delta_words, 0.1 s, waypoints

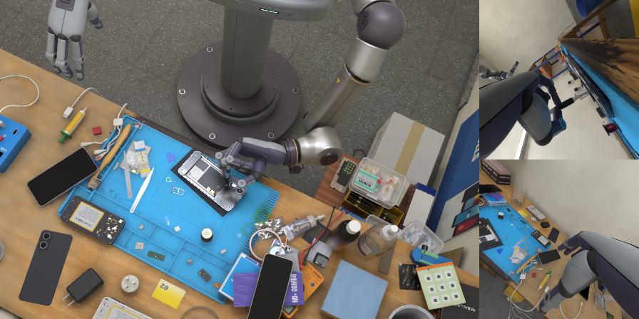R -258 879 591, 0 100 0, -28 0 -96, 106, tips 16 -12 136, 28 115 137, 6 116 138, -18 116 134. L 34 1065 374, -66 3 -75, 75 7 -66, 0, tips 17 -40 113, 24 -61 115, 5 -32 78, -11 -28 71. Camera 1154, 6 93 37, 100 -7 0

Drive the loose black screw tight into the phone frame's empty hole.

L up 6 ccw 4 open 1t501490493i500508496m500501502r500500500
